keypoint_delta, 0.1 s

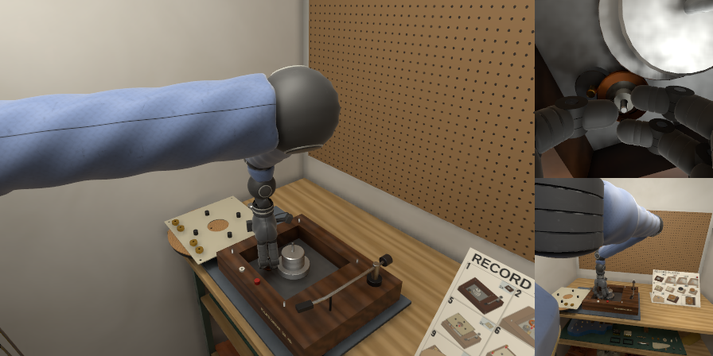R -39 729 846, 0 100 0, 18 0 -98, 4, tips 0 -16 159, 15 15 161, -15 5 158. Base. Camera 796, -2 47 88, 100 5 0

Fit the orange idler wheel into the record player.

R499500500501500495500500504t500504498i500493497m500501500 B500500500
